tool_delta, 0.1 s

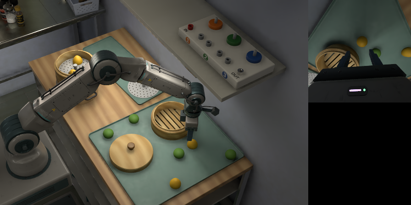R 170 1360 1088, -1 100 1, -7 1 -100, 58. Base. Camera 1442, 1 74 68, 100 -2 0

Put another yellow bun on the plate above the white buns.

R515509521500501502500
